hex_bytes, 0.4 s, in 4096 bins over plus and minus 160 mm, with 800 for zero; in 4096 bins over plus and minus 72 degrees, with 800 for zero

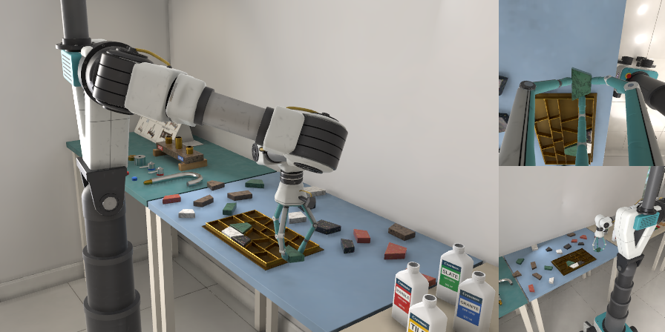R 112 682 1327, 0 100 0, -100 0 -8, 41, tips 0 -28 199, 24 13 199, -21 13 199. Base. Camera 752, 0 31 95, 100 0 0

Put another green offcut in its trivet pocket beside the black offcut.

3A3AF785E8038007D7DA3800800800800800800800800800800800800
